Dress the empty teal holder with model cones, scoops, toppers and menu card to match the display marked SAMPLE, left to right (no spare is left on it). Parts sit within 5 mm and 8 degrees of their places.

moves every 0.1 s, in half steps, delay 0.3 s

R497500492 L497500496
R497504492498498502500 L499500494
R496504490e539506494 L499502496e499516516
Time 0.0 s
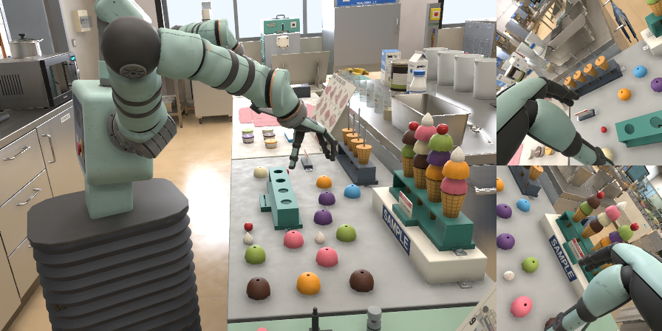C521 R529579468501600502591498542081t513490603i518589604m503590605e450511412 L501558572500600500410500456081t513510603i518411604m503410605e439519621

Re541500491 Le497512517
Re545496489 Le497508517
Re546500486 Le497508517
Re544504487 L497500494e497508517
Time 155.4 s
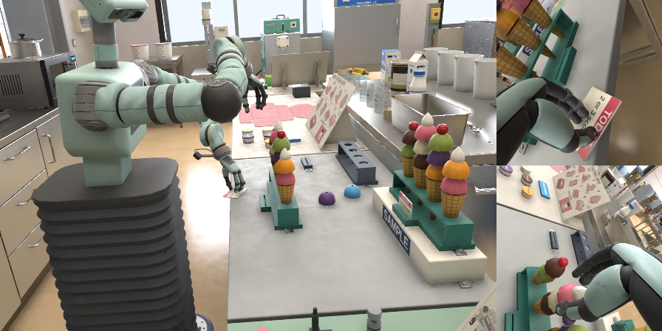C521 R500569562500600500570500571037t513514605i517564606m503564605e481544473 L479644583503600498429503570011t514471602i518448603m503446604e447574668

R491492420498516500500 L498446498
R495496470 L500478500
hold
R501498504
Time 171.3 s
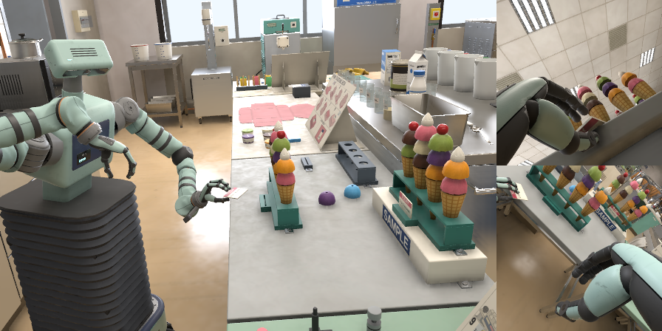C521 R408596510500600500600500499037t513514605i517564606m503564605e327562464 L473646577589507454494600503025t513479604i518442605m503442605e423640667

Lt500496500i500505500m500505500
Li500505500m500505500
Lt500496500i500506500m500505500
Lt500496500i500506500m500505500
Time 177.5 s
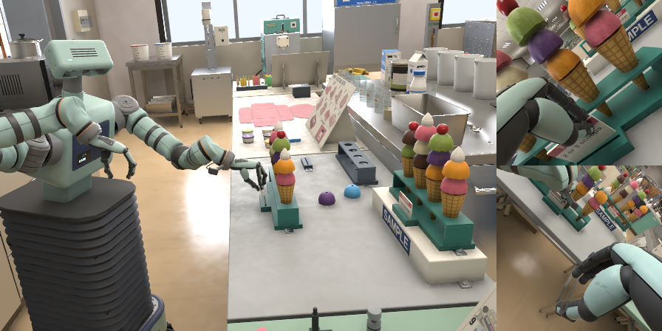C521 R408596510500600500600500499037t513514605i517564606m503564605e327562464 L501629548539592491408538492000t513468604i517458605m503456604e433623614

hold
hold
L499496506
hold
hold
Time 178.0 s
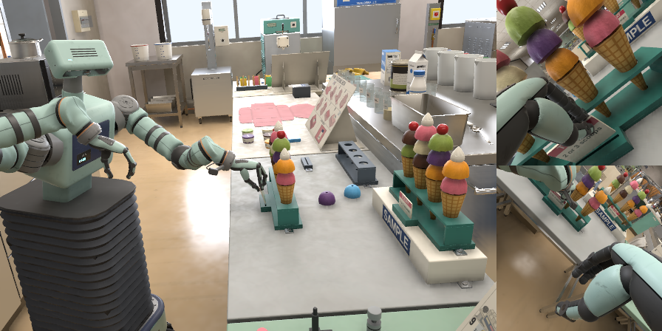C521 R408596510500600500600500499037t513514605i517564606m503564605e327562464 L501629548539592490408538493000t513468604i517458605m503456604e433623615

Lm500505498
hold
hold
L498500502500500498500
L498502500
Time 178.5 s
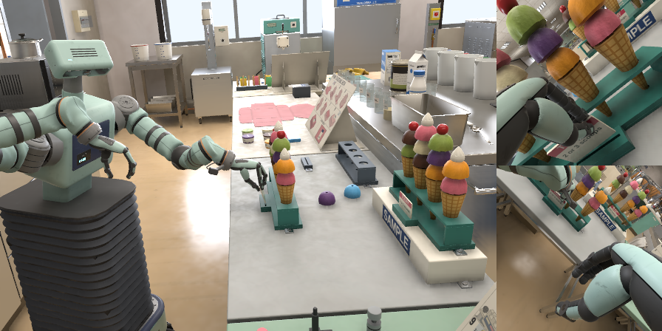C521 R408596510500600500600500499037t513514605i517564606m503564605e327562464 L501629548539592490408538493000t513468604i517458605m503456605e433623615

L498502500
L496502501
L498502502500500502500
L501500504501500506500
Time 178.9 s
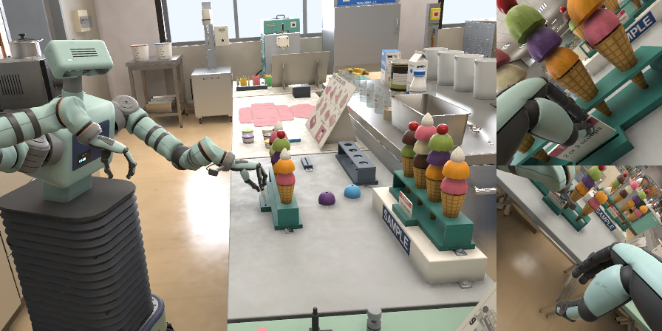C521 R408596510500600500600500499037t513514605i517564606m503564605e327562464 L501629548539591490408539493000t513468604i517458605m503456605e433623615

L505498505500500510500
L507496505500500514500
L507498505502500514500
L506500501504500512500t503481492
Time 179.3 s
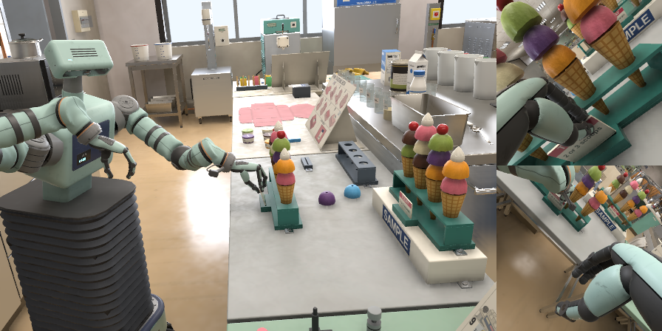C521 R408596510500600500600500499037t513514605i517564606m503564605e327562464 L501631548538592491407537493000t513468604i517458605m503456605e433623615

L506500499506498509500
L504500499508498509500
L504502499508500509500
L504504499504500510500
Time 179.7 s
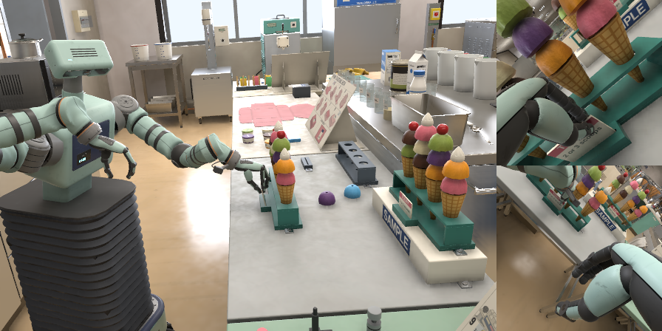C521 R408596510500600500600500499037t513514605i517564606m503564605e327562464 L503631548528596492404528493000t513468604i517458605m503456605e434620612

L504504501502500510500
L503506504500500510500
hold
L498498502
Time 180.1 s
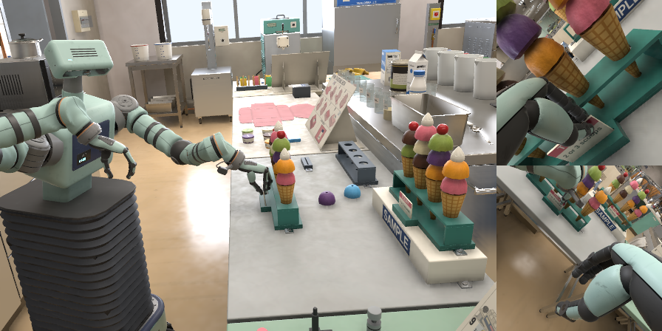C521 R408596510500600500600500499037t513514605i517564606m503564605e327562464 L504633547521598497402521494000t513468604i517458605m503456605e434616609

L498496502500500500500
hold
Lt502485494i499510496m501504498
L498496502500500502500t501495499i500503499m500501500
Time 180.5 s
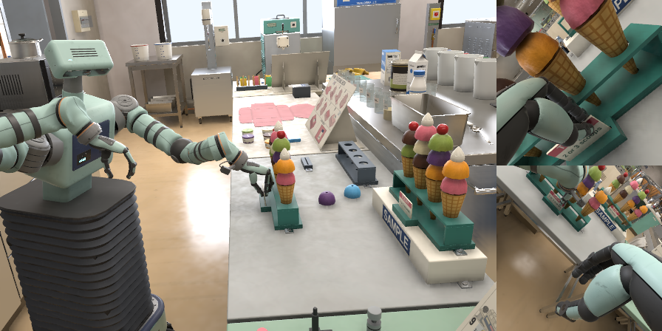C521 R408596510500600500600500499037t513514605i517564606m503564605e327562464 L504634547517599497402516494000t513468604i517458605m503456605e434614608

L500496502499500506500t500501500i500499500m500499500
Lt500501500m500499500e506486501
Lt500501500i500498501m500498500
Lt501501500i500497501m500497500
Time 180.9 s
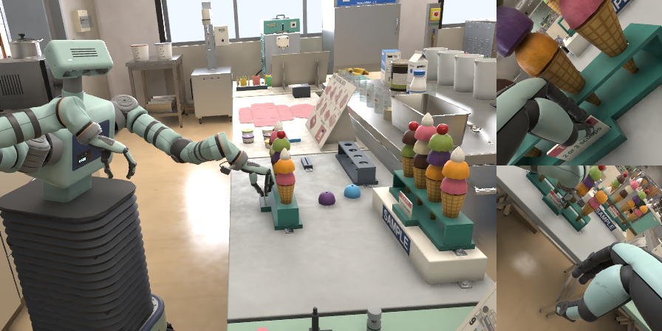C521 R408596510500600500600500499037t513514605i517564606m503564605e327562464 L505634547516599497401516494000t512468604i517458605m503456605e434614608

Lt501502499i500493501m499495500
Lt501502499i500493501
Lt500501500i500497500m499495501
L499498504t500499500i500498500m500495501
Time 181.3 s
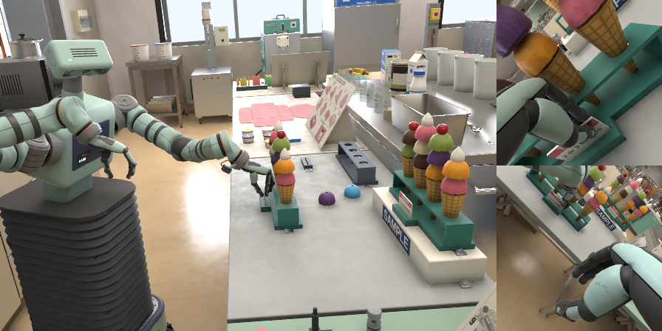C521 R408596510500600500600500499037t513514605i517564606m503564605e327562464 L505634547514599497401513494002t512471605i517457606m503455605e435612608

L499494504t500498500m500494501
L495476505500500498500t500498500
L486458504501500494500m499494502
L474456502m500499501
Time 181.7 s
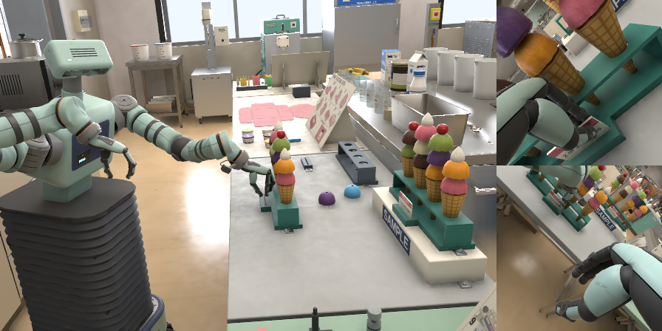C521 R408596510500600500600500499037t513514605i517564606m503564605e327562463 L504634547514599497401514494005t513472604i517456606m503454604e435613608

L468464503i500494500m500502500
L478478504i501491501m501502500
Li501492501
Lt500501500i501493500m501501500
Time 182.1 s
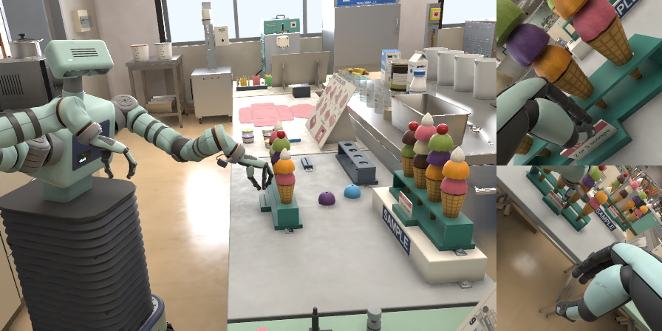C521 R408596510500600500600500499037t513514605i517564606m503564605e327562464 L502627547517599497402516494006t513470604i517456606m502448605e434613608

L498498502i501495500
Li501496500
Li500496499
L496496501
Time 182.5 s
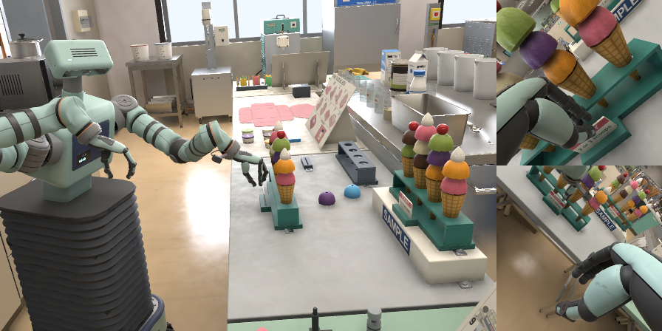C521 R408596510500600500600500499037t513514605i517564606m503564605e327562464 L499625547516599497402516494007t513470604i517452607m503450605e434614607

Li500497499
L496496503i500500499
Li500502499
hold
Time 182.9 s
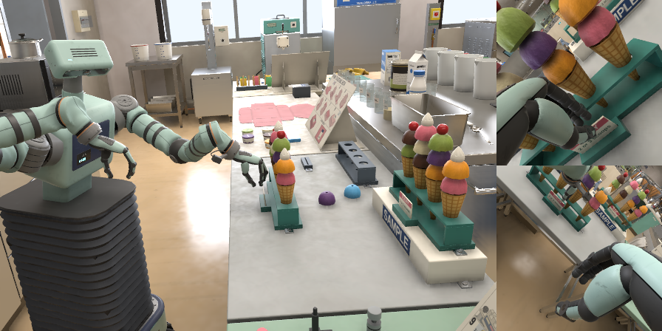C521 R408596510500600500600500499037t513514605i517564606m503564605e327562464 L499625547516599497402516494008t513471604i518450606m504451605e434614607

hold
L476482504500502502500t500506500i500494500m500493500
L454466503500508502500t500512500i500488500m500488500
L446468503501518506500t500515500i500485500m500487500e490516500
L446478503502528512500m500490500e497512507
